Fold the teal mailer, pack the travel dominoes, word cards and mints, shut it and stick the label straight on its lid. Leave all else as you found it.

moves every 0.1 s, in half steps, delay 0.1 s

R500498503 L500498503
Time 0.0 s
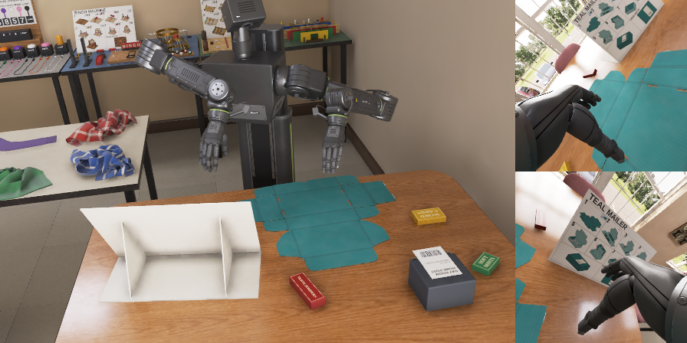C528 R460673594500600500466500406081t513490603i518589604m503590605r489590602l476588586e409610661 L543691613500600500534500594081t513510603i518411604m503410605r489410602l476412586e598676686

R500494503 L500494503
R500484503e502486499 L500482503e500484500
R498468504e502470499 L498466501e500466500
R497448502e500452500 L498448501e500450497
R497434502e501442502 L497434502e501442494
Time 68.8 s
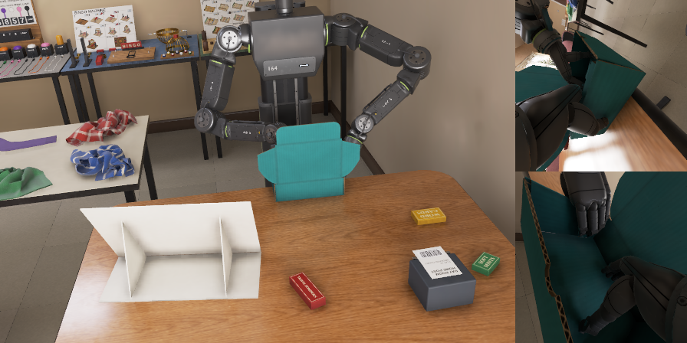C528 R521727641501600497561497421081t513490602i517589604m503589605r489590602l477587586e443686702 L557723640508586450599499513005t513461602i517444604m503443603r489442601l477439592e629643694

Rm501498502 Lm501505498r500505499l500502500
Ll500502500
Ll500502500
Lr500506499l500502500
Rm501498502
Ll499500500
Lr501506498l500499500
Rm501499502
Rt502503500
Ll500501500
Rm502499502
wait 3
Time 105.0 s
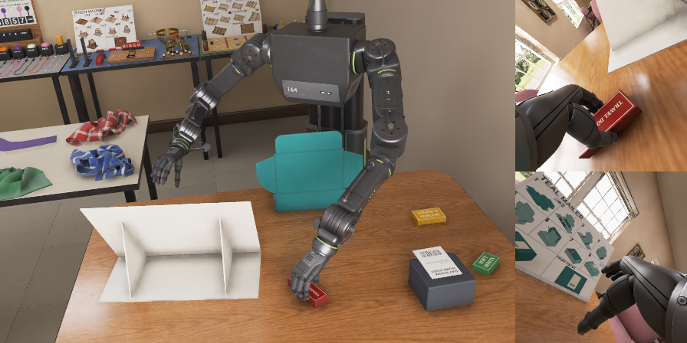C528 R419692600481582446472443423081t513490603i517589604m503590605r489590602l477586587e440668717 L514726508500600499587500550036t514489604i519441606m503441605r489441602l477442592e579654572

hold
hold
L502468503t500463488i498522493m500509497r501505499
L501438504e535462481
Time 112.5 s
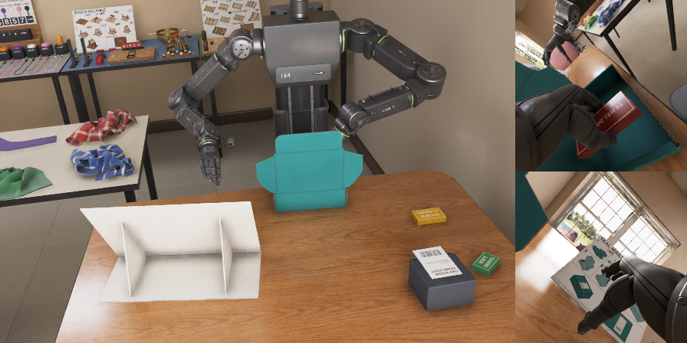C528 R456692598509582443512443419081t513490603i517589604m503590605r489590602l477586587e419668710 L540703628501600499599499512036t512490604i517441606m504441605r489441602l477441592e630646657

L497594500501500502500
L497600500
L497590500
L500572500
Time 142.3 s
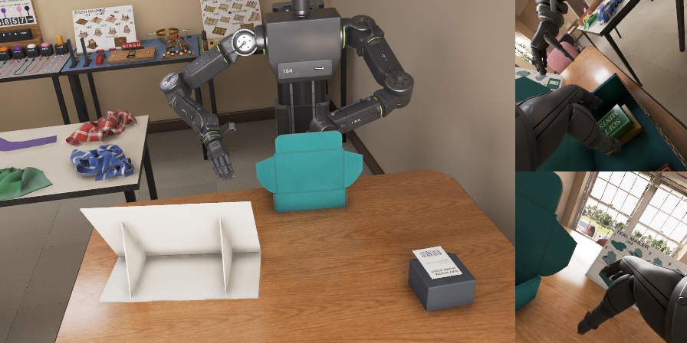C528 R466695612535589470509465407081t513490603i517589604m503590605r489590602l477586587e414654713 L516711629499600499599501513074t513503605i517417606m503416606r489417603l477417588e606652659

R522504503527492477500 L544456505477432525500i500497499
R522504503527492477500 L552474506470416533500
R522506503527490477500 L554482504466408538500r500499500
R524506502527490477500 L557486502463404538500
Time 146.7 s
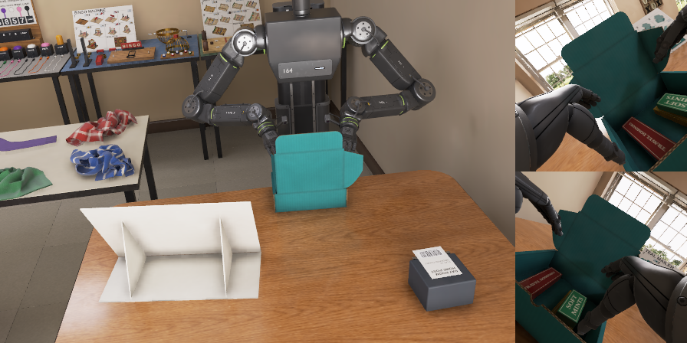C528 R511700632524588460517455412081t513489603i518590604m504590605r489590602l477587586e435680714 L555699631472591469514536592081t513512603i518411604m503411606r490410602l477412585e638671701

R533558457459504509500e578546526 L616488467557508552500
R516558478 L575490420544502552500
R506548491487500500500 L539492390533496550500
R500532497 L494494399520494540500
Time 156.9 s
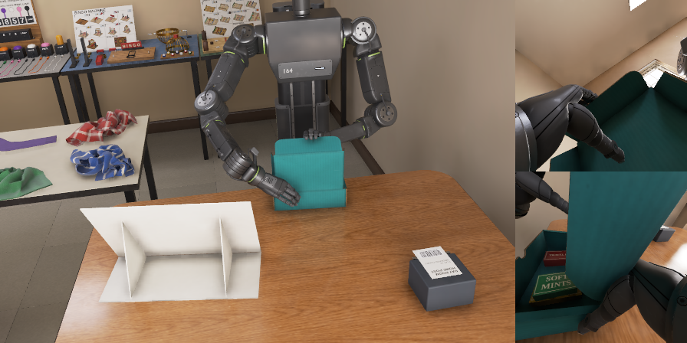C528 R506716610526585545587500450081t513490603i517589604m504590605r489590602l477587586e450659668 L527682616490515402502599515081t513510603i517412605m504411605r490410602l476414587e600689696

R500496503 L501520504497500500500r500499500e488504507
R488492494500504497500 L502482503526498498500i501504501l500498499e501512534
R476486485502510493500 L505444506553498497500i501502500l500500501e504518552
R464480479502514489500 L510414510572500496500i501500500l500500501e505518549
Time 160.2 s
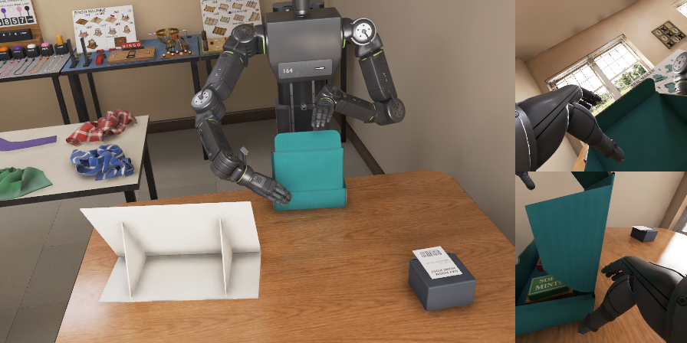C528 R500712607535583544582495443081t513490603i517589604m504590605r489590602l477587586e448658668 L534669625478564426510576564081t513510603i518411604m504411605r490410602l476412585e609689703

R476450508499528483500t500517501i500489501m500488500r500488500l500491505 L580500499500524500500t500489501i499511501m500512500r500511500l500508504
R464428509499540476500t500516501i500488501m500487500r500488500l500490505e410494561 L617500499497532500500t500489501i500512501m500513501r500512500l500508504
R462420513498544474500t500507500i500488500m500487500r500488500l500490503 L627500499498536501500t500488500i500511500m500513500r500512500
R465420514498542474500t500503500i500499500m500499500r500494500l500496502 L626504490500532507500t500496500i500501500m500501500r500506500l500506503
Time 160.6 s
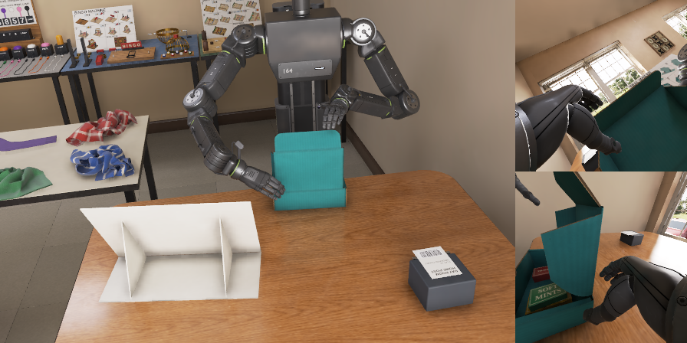C528 R497705607547580537573488432060t513505604i517578605m504577605r490578602l477578591e440658673 L545669624470564429517577562064t513500605i518423606m504423605r490422602l476419589e622684704

R472424513499538476500t500511500i500496500m500498500r500495500l500497500 L613510477502526513500t500485500i500506500m500504499r500505500l500507502
R486432511500528480500t500502500i500497500m500497500l500500499 L595522456505514524500t500497500i500503500m500503500
R499440508500520487500t500506500i500497500m500497500 L571532441509504531500t500498500
R510446507501512492500t500496500i500498500m500497500 L534532442508500527500t500496499i500502500l500501500
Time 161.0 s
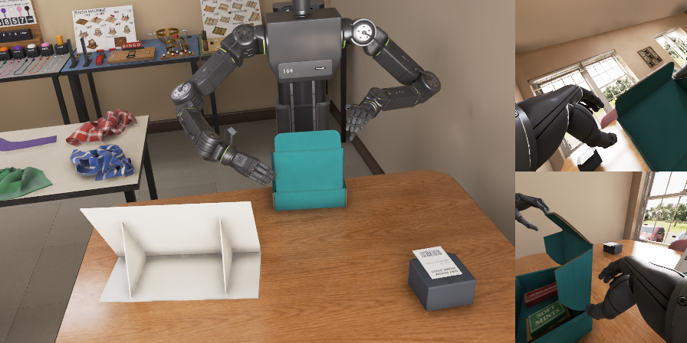C528 R493693608562574525556480420049t513511604i517572605m504573605r490572602l478571593e428656683 L562671620455562435519577560049t513490605i518428606m504428605r490428602l477427592e642671711

R519452505 L499526456505500516500t500501500i500501500
R524456505 L466516475498504501500e476512468
R526458505 L448510492494510489500e481502459
R530466507 L441506502493514480500t500502500
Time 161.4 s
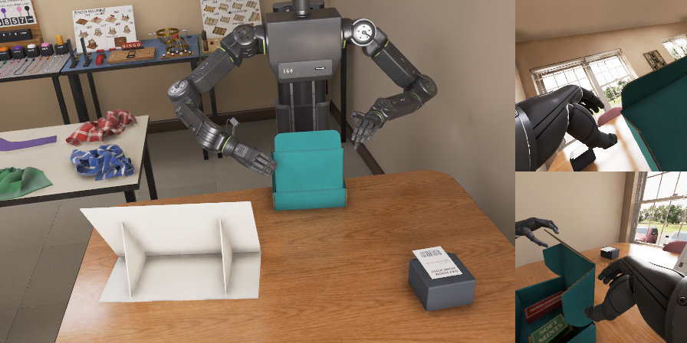C528 R496686609565572523553479418050t513508604i517571606m504571605r490572602l478570593e426653685 L562675613450559437514577562049t513491605i517429606m504429605r490428602l477427592e639674710

R534476512 L445508507491516479500
R533488517497500500500 L455508514489516478500
R529498525494500499500 L465512524484516479500
R519504538487500500500 L478514537475518481500
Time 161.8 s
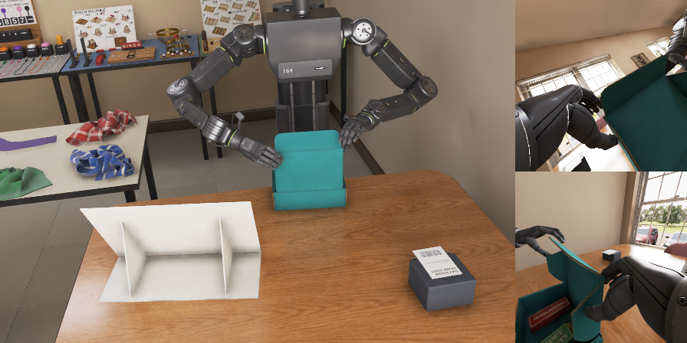C528 R501682610565572523553478418051t512508604i517571606m504571605r490572602l478570593e425652684 L554677613451562438527578556050t513492605i517429606m504429605r490428602l477427592e637673704

R513508550484500499500 L485518549471518485500
R507512555480500500500 L492522556467518490500
R502518556480500500500e474500542 L496526561466516495500
R502524552477498500500e477504543 L500530560469512499500
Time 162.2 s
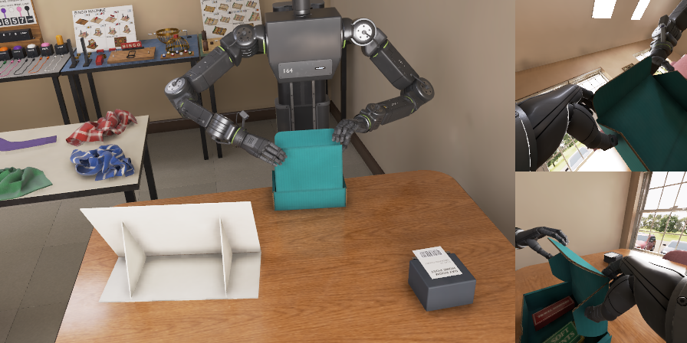C528 R503684617565574516553471420051t512508604i517571606m504571605r490572602l478570593e422653689 L551679620450556434538583541050t512492605i517429606m504429605r490428602l477427592e636676709

R500528550477498500500 L503534560474510502500
R501530544477500500500 L506536558482510503500
R500532540480500500500 L508538557491510502500i501503500
R501534537480500500500 L510538553504510502500
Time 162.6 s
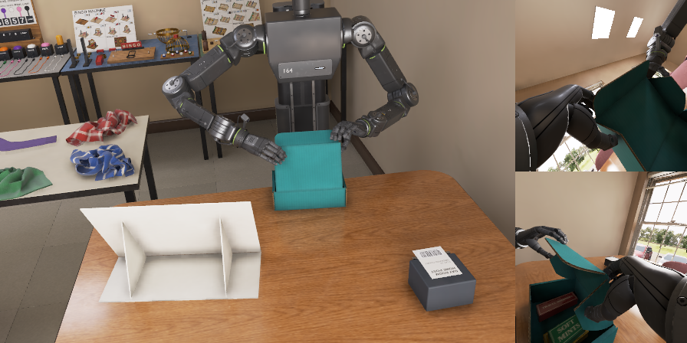C528 R503689625565576506553461425051t512508604i517571606m504571605r490572602l478570593e419654697 L552684630445545430540588526051t512492605i517427605m504429605r490428602l477427592e626685728

R501536534480500500500 L515536549514510502500t500496500i500502500m500501500r500505500l500504500
R502536529480500500500 L519526541525508503500t501491500i500504500m500503500
R502536526480500500500 L524512532535506503500t501486499i499507500m500505500
R503534523480500500500 L527486519548500506500t501491499i500506500m500504499
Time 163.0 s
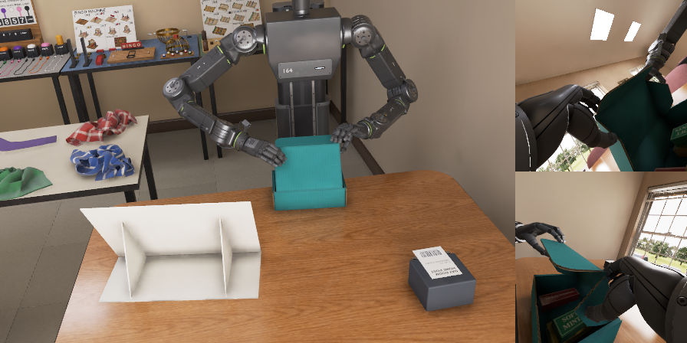C528 R503695629565576498553453429051t512508604i517571605m504571605r490572602l478570593e419658703 L554689638441551438540586533043t513484605i518428605m504430605r490433602l477431592e632682732

R503530520483500501500 L533462507556494510500t499508500i500501500m499500500r500496500l500496500
R502528519486500501500i500498500 L534448502558490511500
R501520514490500500500i501497500 L526460501544492509500m500497500
Ri501496500 Lt500504500
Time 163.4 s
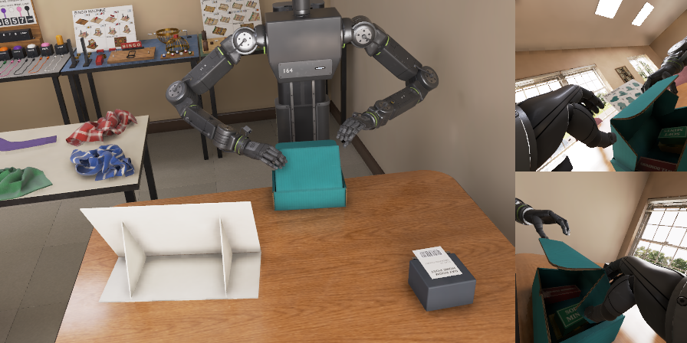C528 R503699631565576491553447433052t512508604i517573605m504571605r490572602l478570593e420661707 L558684638440563451535576555047t512490605i518430605m503430605r490430602l477427592e644670725

Ri500496500
Ri500496500
Ri500495500
R501498502500500500500 L501498502500500500500
R501502502498500501500i499495500 L503494500506498501500
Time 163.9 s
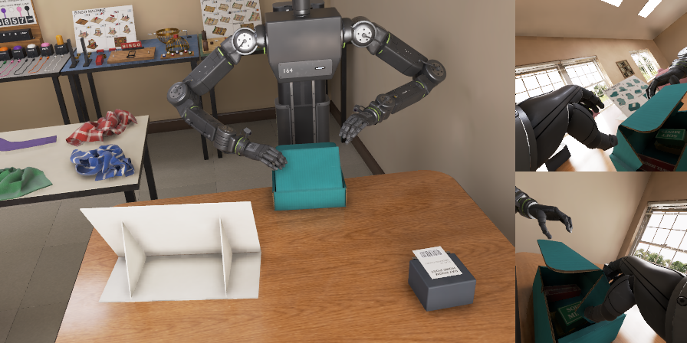C528 R503700632565575490553446434052t512508604i518572605m504571605r490572602l478571593e420663709 L559683639440566456533572561050t512492605i518430605m504429605r490429602l477427592e649664721

R501506504i499495500 L507486500514498502500
R502508506496500501500i499495500 L507484500517498502500
Rt501501500 L506488501511498502500
Ri500494500l499502499
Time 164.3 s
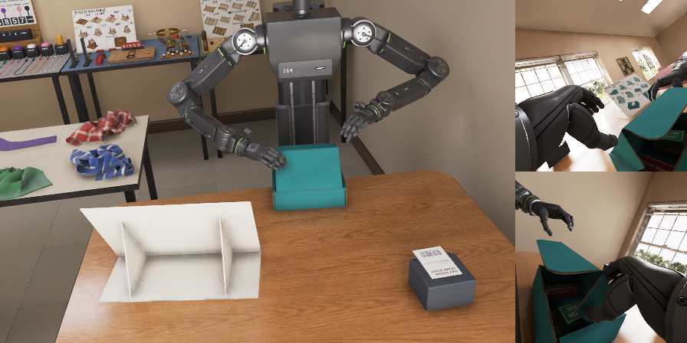C528 R503700632565575489553445435051t512507604i518572605m504571605r490572602l478571593e421664709 L560681638439568459532568566050t512492605i518430605m504429605r490429602l477427592e651660719

Rl499502499
Rl499502499
Ri499495500
hold
Rt501502500
Rt501502501 L498500501
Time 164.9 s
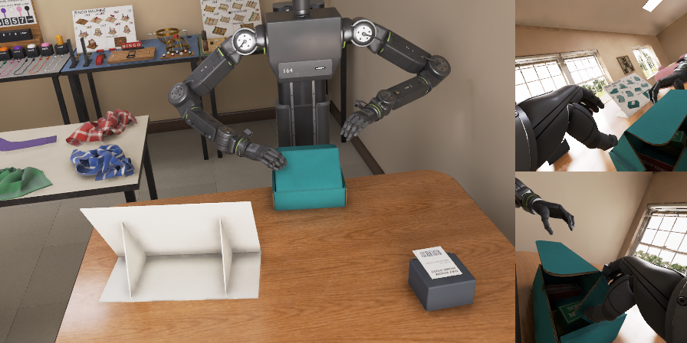C528 R504700632565575488553445436051t512507604i518570605m504571605r490572602l478570593e421664710 L560681639440569460532567567050t512492605i518430605m504429605r490429602l477427592e652659718

Ri500496500
hold
hold
R498502504506500501500t501500500i500497500r500498500l500500499 L471474492514476499500t500501500i500499500m500499500r500499500l500499500
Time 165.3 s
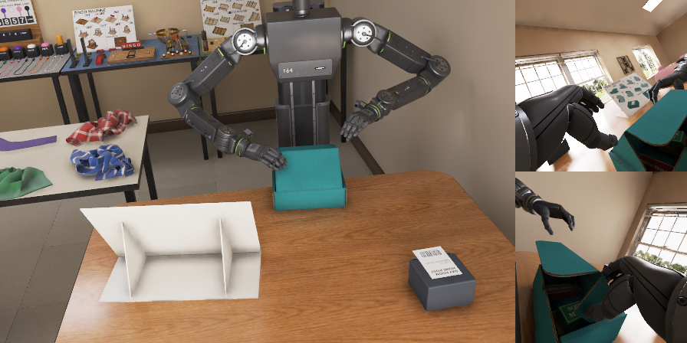C528 R504700632565575488553445436050t513508605i518570605m504571605r490572602l478570593e421664710 L560681638440569460532567567050t512492605i518430605m504429605r490429602l477427592e652659718

R495502506510500500500t500500499i500499500r500499500l500502500 L442456484528454497500t500507500i500493500m500493500r500493500l500497500
R492504509514500499500t500499500i500501500r500501500l500501500 L411454485538444497500t500512500i500488500m500488500r500488500l500493498
R490504510516500501500m500501500r500502500l500502499 L394470496540450497500l500493497
R491502512516500501500t500498500i500501500m500502500r500503500l500502500 L377494510540462500500l500494497
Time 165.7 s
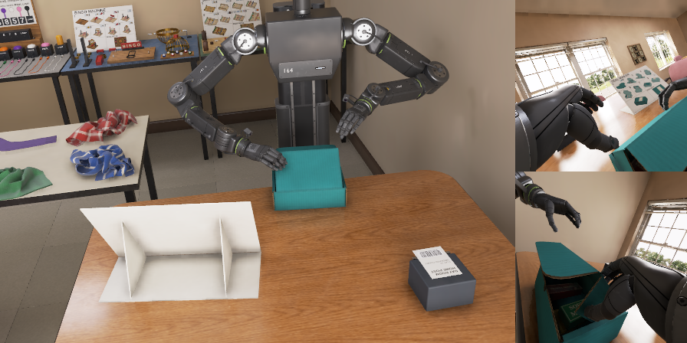C528 R503701633565576491553447433051t513508605i518572605m504571605r490571602l478570593e420663709 L554676636447573457519559578062t512498605i518423606m504423605r490423602l477423591e647664709

R493500510516500501500t500497500m500502500r500504500l500503499 L369512519537470502500e328602420
R494500512516500501500t500495500i500502500m500504500r500505500l499505499 L367526523536476505500e326584439
R494500509516500501500t500489500i499509500m500510500r500510500l499510496 L376532522535478506500e324576473
R494500509516500501500t500485499i499514499m500516500r500513500l499510496 L407542516535480506500e337572526
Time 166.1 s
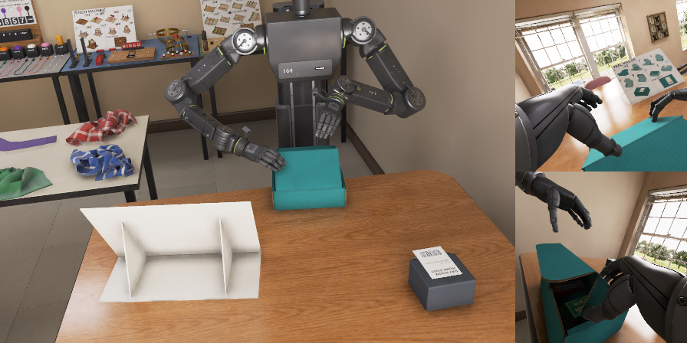C528 R502701635565576499553454429061t513504605i518577605m504577605r489576602l478574592e418660708 L532678638455582465500539592074t512504605i518418606m504417605r490417602l477420590e615684695

R497500510514500499500i499513498m499517499r500509500l500510496 L443550508535480506500e356566569
R497500510514500499500i500509496m499513498r500506500l500507497 L478560501536480508500e385554587
R498498507514498502500m499506499r500503500l500505498 L500564497533480507500e410538583
R491492484510492507500t500499500i500501499m500497501r500502500l499503498 L508558497526482508500e443524564
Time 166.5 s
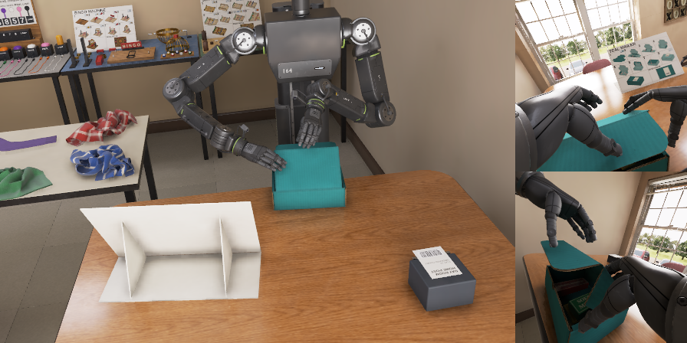C528 R501701636565576505552459425081t512491604i517592603m503596604r489590602l477586587e417658707 L522686640455586477489520597074t512504605i518418606m504417605r490417602l477420590e595693706

R482484456504484515500m500494501 L509544496516486505500
R475484414504470525500i500499500 L508530497505492504500
R474490379508460534500i501499500m500497500 L505518496497496502500
R489512360520456540500 L503512498493498500500
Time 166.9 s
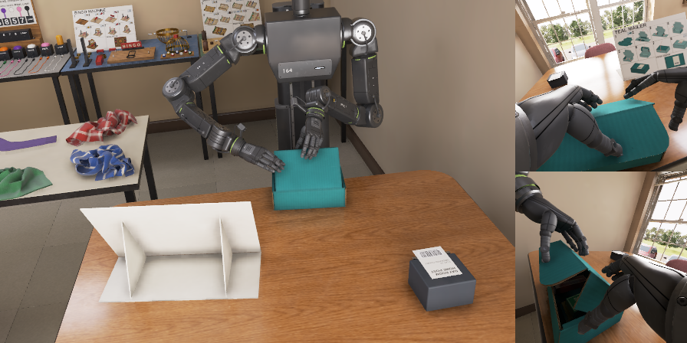C528 R498700631560579512560465428081t512490603i517589604m503591605r489591602l477585587e419657702 L523692639454587482482511598075t513505604i518418606m504417605r490417602l477420590e591695711

R508536358531456541500 L502508499490500500500
R529564400533464537500i500503499e648492345 L502506499490500500500t499498500
R543582447527474532500 L502506499490500500500
R544572492 L502506499490500500500
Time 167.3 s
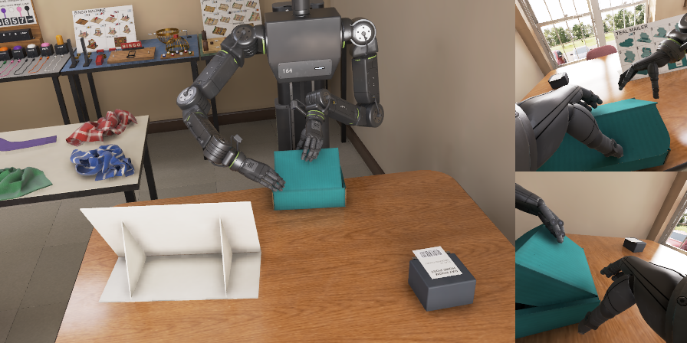C528 R497705610539585535580488441081t512490603i518586605m503590605r489591602l477585587e437658676 L523694638454586478482514597076t513506604i518418606m504417605r490417602l477420590e592695713

R539550515505494514500 L502506499490500500500
R534528525 L501512494490500500500t499496501
R532514529 L500518487490500500500
R524508522 L502524476
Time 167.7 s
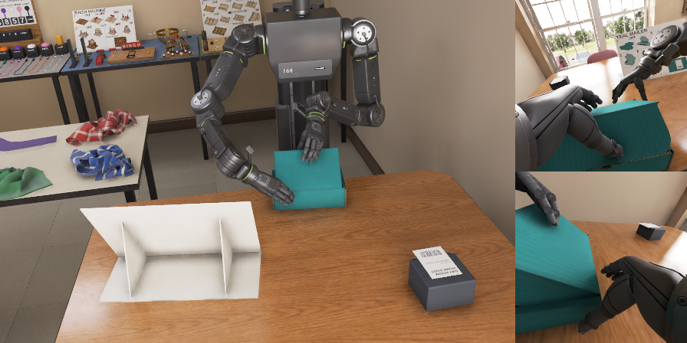C528 R503715610528586543584499446081t512490603i518588605m503590605r489591602l477585587e447659670 L523695638453585474482519596076t513506604i518418606m504417605r490417602l477420590e594695714

L501528469t498496501
L501528469t498496501
L501528474t498495501
Ri502500500 L502530489487500500500t499493501e517498499
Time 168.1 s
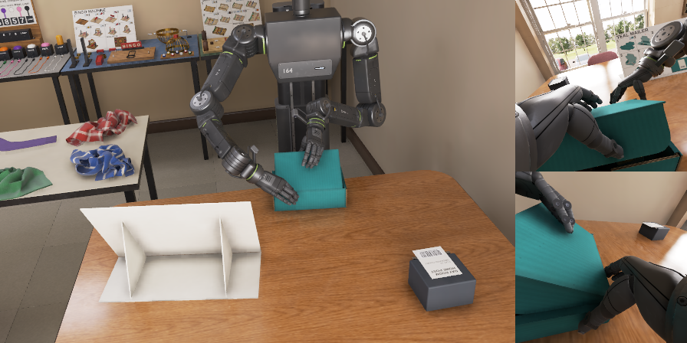C528 R505716612528586543584500446081t512490603i516589604m503590605r489591602l477585587e446660671 L523699634453584472482522596077t513507604i518418606m504417605r490417602l477420590e594695713

Ri503500500 L502530503476500501500t499492501e531498511
L501530514473500501500t499492501e534498522
Ri504500500 L502524519t499492502
L501518514494500499500t498492502
